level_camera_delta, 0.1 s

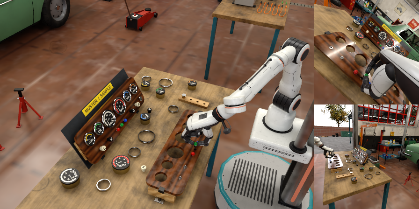R 210 1028 993, 0 100 1, -97 0 23, 3, tips 24 48 154, 26 81 157, 10 64 89, -14 61 80, -31 59 73. Base. Camera 1114, 2 62 78, 100 -3 0

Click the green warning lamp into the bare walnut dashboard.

R500505500499499500497t500506498i501493497m500500500r500500500l500501499 B500500500
